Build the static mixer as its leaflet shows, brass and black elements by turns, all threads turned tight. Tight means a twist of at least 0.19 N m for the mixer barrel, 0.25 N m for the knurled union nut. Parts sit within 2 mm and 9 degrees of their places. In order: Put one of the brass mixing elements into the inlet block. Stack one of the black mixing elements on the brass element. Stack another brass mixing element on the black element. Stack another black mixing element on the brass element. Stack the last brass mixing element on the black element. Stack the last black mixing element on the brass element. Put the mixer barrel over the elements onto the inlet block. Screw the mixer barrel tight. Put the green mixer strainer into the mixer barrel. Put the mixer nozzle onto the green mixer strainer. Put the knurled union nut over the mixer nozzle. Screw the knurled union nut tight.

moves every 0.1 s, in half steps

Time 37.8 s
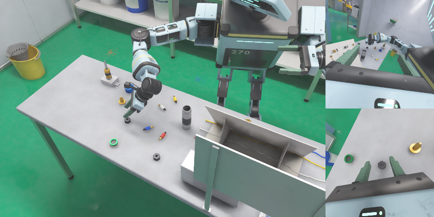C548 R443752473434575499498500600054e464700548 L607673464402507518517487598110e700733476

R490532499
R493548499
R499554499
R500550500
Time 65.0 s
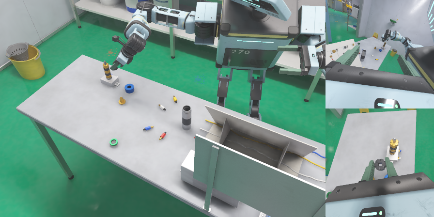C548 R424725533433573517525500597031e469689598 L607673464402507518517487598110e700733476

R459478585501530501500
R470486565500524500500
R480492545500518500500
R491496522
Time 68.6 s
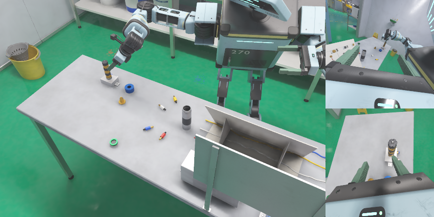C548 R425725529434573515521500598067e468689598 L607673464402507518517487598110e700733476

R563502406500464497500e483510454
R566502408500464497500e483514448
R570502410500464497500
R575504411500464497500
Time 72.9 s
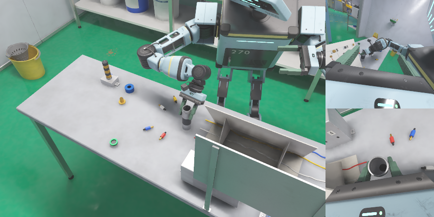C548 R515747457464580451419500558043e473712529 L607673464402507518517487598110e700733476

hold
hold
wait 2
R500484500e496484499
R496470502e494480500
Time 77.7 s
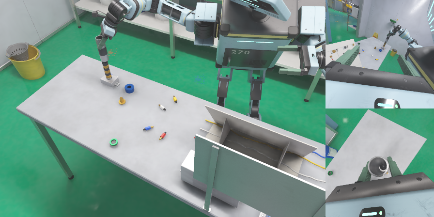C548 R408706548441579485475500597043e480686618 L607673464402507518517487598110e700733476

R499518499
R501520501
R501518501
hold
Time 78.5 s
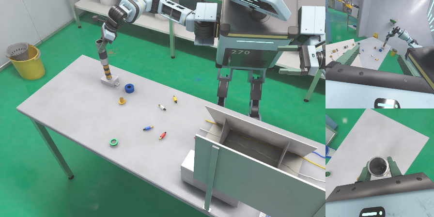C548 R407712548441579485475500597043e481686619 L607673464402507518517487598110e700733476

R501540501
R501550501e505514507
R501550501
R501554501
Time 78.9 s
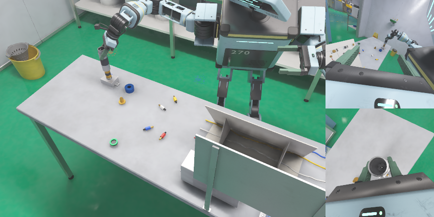C548 R407724548441579485475500597043e482689620 L607673464402507518517487598110e700733476

R501552501
R503552500
R503544500
R503534500e500512503
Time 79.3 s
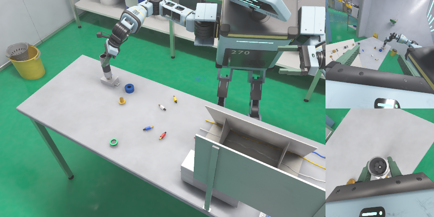C548 R407735548441579485474500597043e482689621 L607673464402507518517487598110e700733476

R503520500e499508499
R501508499e499502499
hold
R500498500
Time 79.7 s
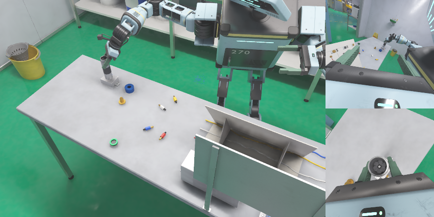C548 R407738548441579485475500597043e482691621 L607673464402507518517487598110e700733476

hold
hold
R500498503500512500500
R500498503500526500500
R500498506500542500500
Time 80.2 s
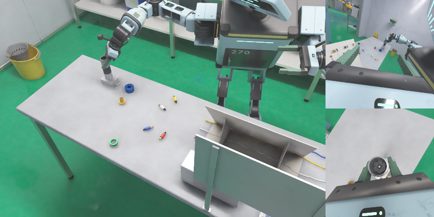C548 R407738548440579490484500599043e481690619 L607673464402507518517487598110e700733476

R502498507500552500500
R502498507500556500500e470508459
R503498508500556500500
R503498506500548500500
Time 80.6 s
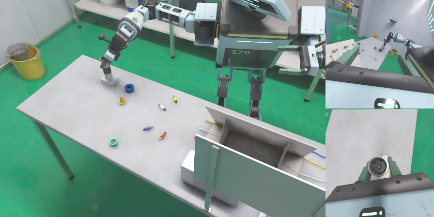C548 R407738550441579515524500597043e475691611 L607673464402507518517487598110e700733476

R504502504500534500523
R503502503500516500500
hold
R500500500
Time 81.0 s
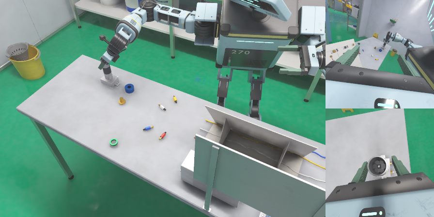C548 R408738551444579524539500592066e472691607 L607673464402507518517487598110e700733476

R500498500
R501484499504494496500
R504470498508486491500
R504468498515472484500
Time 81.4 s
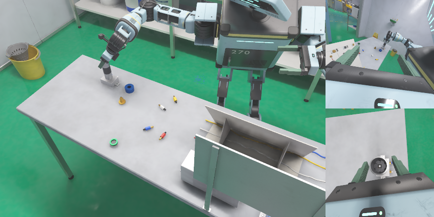C548 R408734550445580524534496594066e472690606 L607673464402507518517487598110e700733476

R504472498522458477500
R504476498527442471500e498496496
R506478497531430466500e498498496
R504482498534418463500e498494496
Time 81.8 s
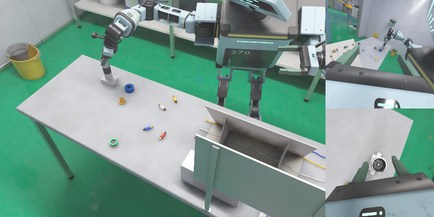C548 R409729550454587520491473596066e472689606 L607673464402507518517487598110e700733476

R504486498534410463500e495492490
R503490497531406463500e495496490
R504494496528404466500e495496490
R504496498526402469500
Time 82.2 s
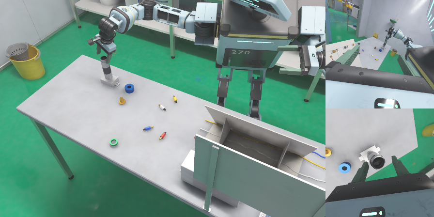C548 R410726549468594514425466557066e471688604 L607673464402507518517487598110e700733476

R503498500522402471500
R503498500519400474500e497502494
R503498497517398475500
R503500497513398477500
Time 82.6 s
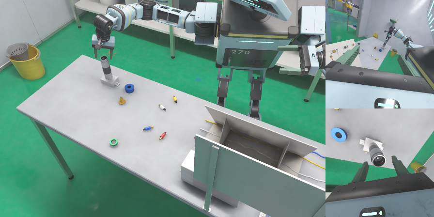C548 R410726549479597509403481484066e471687602 L607673464402507518517487598110e700733476

R503502500512396478500e495502490
R503502500509396481500
R501504499508396483500
R501504499505396486500e494502489
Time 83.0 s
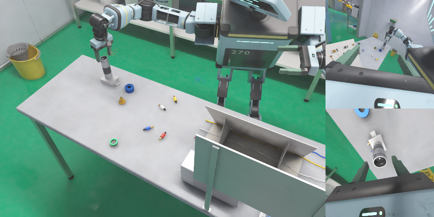C548 R411726549490599504441497419066e470687600 L607673464402507518517487598110e700733476

R501504499502396486500
R501504499501400487500
R500506500500408492500e495506493
R500504500500420494500
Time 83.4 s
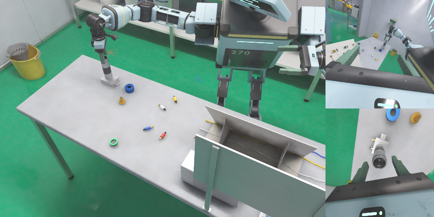C548 R411727549498600501512501401066e469688599 L607673464402507518517487598110e700733476

R500504500500436497500
R500504500500454497500
R500502500500470497500
R500500500499484499500
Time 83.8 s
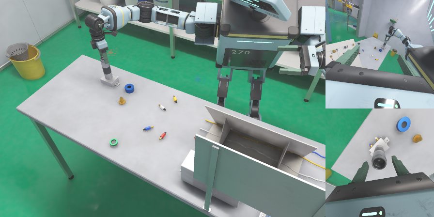C548 R411728549500600500548500412066e469688598 L607673464402507518517487598110e700733476

hold
hold
hold
hold
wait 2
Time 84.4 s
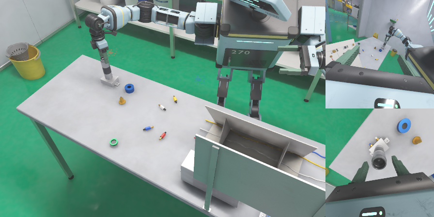C548 R411728549500600500550500413066e469688598 L607673464402507518517487598110e700733476

R499516501500500500493
R497532500
R497540500
R497542500
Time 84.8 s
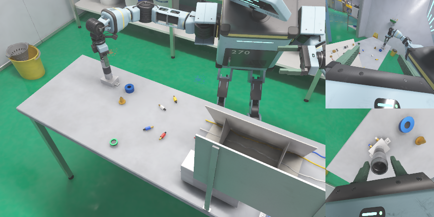C548 R411735549500600500550500413059e469688599 L607673464402507518517487598110e700733476

R499536501
R500526500e500508503
R500514500
R500504500
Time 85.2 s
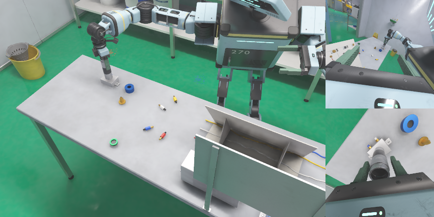C548 R411740549500600500550499413059e469689599 L607673464402507518517487598110e700733476

hold
R500500500501500501473
R500500500
hold
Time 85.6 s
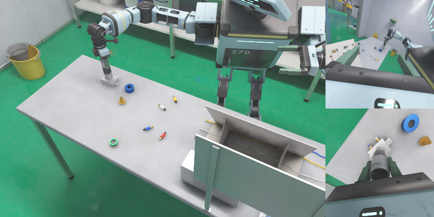C548 R411740549500600500550501413044e469689599 L607673464402507518517487598110e700733476

hold
hold
R501500499499500499500
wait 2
R501500499499528499500
R501500499499558499500
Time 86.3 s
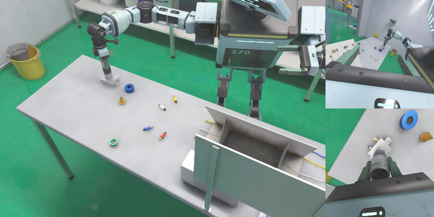C548 R410740549500600501536501407044e469689599 L607673464402507518517487598110e700733476

R501500499499584499500
R501500499499604499500e499502499
R501500499499612499500
R501500499499616499500
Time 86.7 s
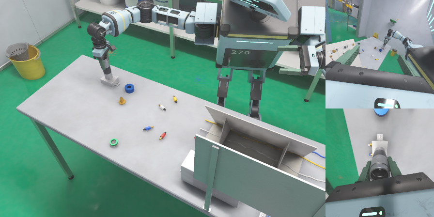C548 R411740549500600501461500408044e469689599 L607673464402507518517487598110e700733476

R501500499499616499500e499500499
R501500499499616499500
R500500497499616499500e499500499
R500500497499614499500
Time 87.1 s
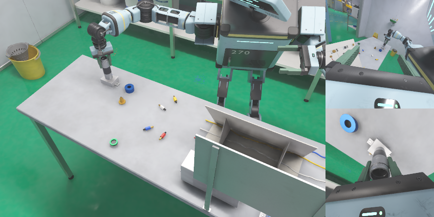C548 R411740549500600500404500472044e469688599 L607673464402507518517487598110e700733476

R500500497499614499500e499502499
R500500497499616499500
R500500497500616497500
R500500497500614497500e500498497
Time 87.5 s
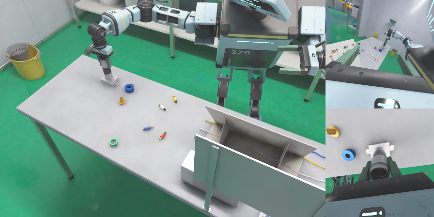C548 R411740549499600500417499556044e469688599 L607673464402507518517487598110e700733476

R500500497500614497500
R500500497500614497500e500506500
R499500499499618499500
R499500499499616499500
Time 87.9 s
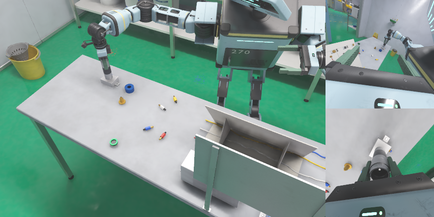C548 R411740549499600501489499599044e469688600 L607673464402507518517487598110e700732476

R499500499499616499500
R499500499499616499500e499504499
R499500499499614499500
R499500499499614499500
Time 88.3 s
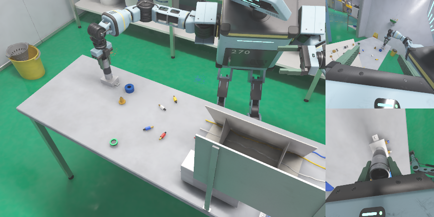C548 R411740549500600501569500572044e469687599 L607673464402507518517487598110e700733476

R499500499499616499500
R499500499499616499500e500502500
R499500499499616499500
R500500500499612499500
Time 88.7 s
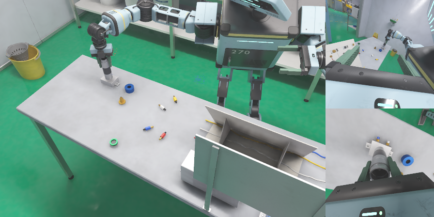C548 R411740549500600500600500493044e469687599 L607673464402507518517487598110e700733476

R500500500499592499500
R500498500500570497516e500500497
R500498500500540497500
R500498500499508499500
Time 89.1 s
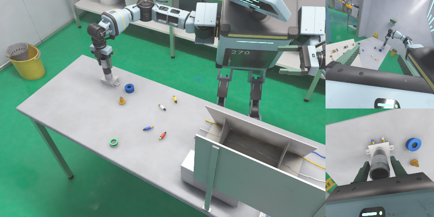C548 R411740549500600500588500452060e469686599 L607673464402507518517487598110e700733476

R500500500500476500500
R500502500500448500500
R501502499500418500500e499506499
R500500500500398500500
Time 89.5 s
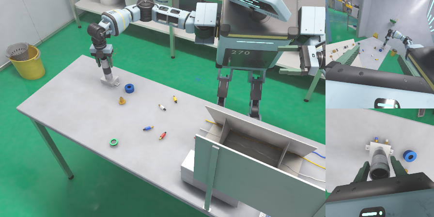C548 R411740549500600500600500497060e469686599 L607673464402507518517487598110e700733476

R500500500500390500500
R500500500499388501500e497504500
R500500500499388501500
R500500500500388500500
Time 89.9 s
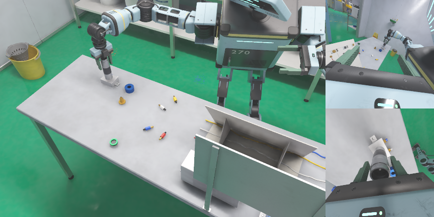C548 R411740549500600500568500573060e469687599 L607673464402507518517487598110e700733476

R500500500500388500500e500506500
R500500500499388501500
R500500500499388501500
R501500501500388500500e500504500
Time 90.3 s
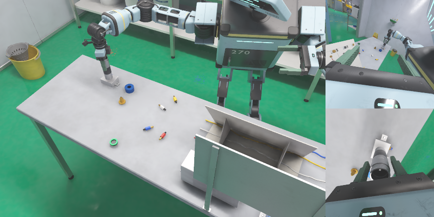C548 R411740549500600500489500599060e469687599 L607673464402507518517487598110e700733476

R500500500500388500500
R500500500499388501500
R500500500499388501500e500506503
R500500500500388500500
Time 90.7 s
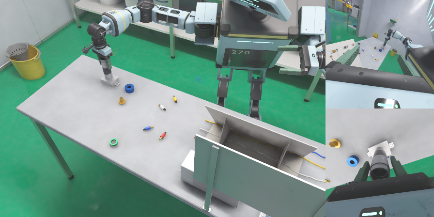C548 R411740549500600500418500558060e469688600 L607673464402507518517487598110e700733476

R499500499500388500500
R500500500499388501500
R500500500499388501500e500504503
R500500503500388500500
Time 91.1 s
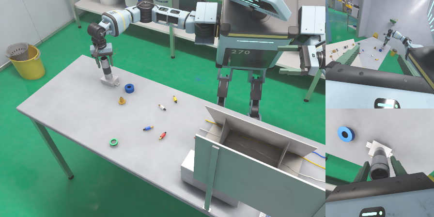C548 R411740549500600500403500476060e469688599 L607673464402507518517487598110e700733476

R500500500500388500500
R500500500500390500500e501506501
R500500500499408501500
R500500500500432500473
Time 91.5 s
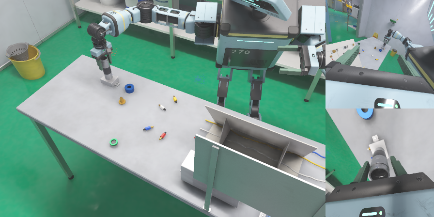C548 R411740549500600500445500417060e469689600 L607673464402507518517487598110e700732476

R500500500500464500500
hold
hold
hold
hold
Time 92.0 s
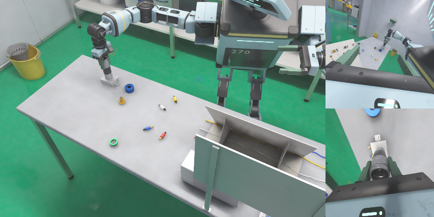C548 R411740549500600500453500412044e469689599 L607673464402507518517487598110e700733476

R499500499500528500500
R499500499500556500500
R499500499500582500500e501504501
R499500499500602500500
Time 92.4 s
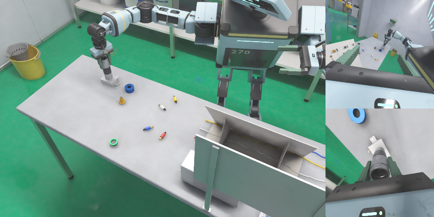C548 R411740549500600500418500443044e469689599 L607673464402507518517487598110e700733476

R499500499500612500500
R500500500501614499500
R500500500501614499500e500498497
R500500500501614499500
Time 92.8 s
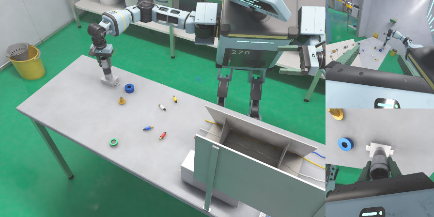C548 R411740549499600500403499524044e469688600 L607673464402507518517487598110e700733476

R500500500500614497500e499504499
R500500500500612497500
R501500499500612497500
R501500499500612497500e497498494
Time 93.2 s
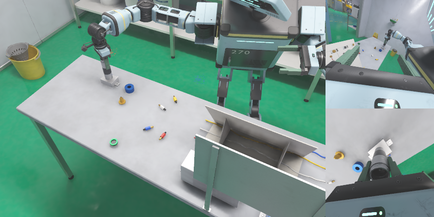C548 R411740549499600500455499589044e469687600 L607673464402507518517487598110e700733476

R501500499500612497500
R501500499500612497500e500500497
R501500499499612499500
R501500499499612499500e497500497
